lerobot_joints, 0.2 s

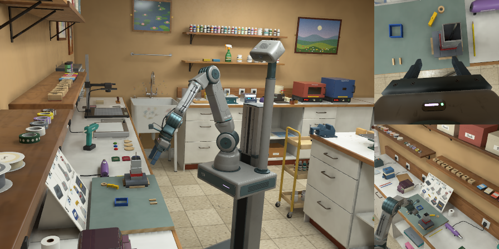R joints 53 16 60 126 -56 32 -109, 527 -35 161, 44 -18 -88, -38 -92 0, 78. Torso joints 515. Camera 1354 1406 737, -57 -79 -23, -82 57 4
{"j1.pos": 52.9, "j2.pos": 15.8, "j3.pos": 60.4, "j4.pos": 125.8, "j5.pos": -55.7, "j6.pos": 31.6, "j7.pos": -109.1, "grip.pos": 71, "t1.pos": 514.8}

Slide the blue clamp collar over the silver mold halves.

{"j1.pos": 40.5, "j2.pos": 23.4, "j3.pos": 54.7, "j4.pos": 118.9, "j5.pos": -62.7, "j6.pos": 38.0, "j7.pos": -100.3, "grip.pos": 71, "t1.pos": 514.8}
